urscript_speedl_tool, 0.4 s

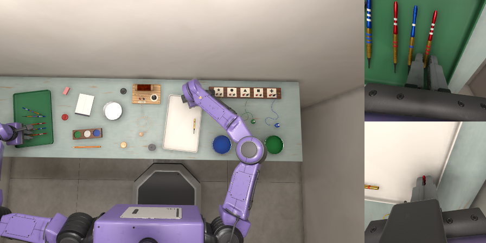R 53 1152 246, 0 100 0, -29 0 96, 4. L -727 1153 77, -1 100 0, 13 0 -99, 13. Base. Camera 1169, 1 99 13, 100 -1 0

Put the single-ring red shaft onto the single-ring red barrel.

speedl(in_tool([-0.003, -0.006, -0.036, 0.00, 0.00, 0.00]), a=5) # right
rq_move(255) # right
speedl(in_tool([0.007, 0.001, -0.031, 0.00, 0.00, -0.01]), a=5) # left
rq_move(221) # left
set_base([0.000, 0.000, 0.000])
